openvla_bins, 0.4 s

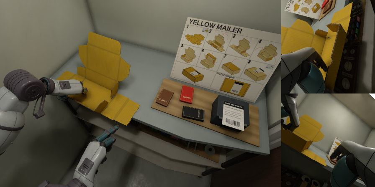R -124 199 576, 31 -2 95, 38 -92 -14, 84, tips 21 -12 152, 22 129 153, 8 55 93. L -322 7 713, -28 24 93, -87 34 -35, 42, tips 22 -15 153, 21 -101 155, 8 -54 93. Base. Camera 1463, -1 -59 -81

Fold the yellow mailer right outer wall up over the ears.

133 146 181 162 133 99 163 128 129 128 128 125 129 128 128 128 128 128 128 128 128 128 92 128 128 128 128 128 128 128 128 128 128 128 128
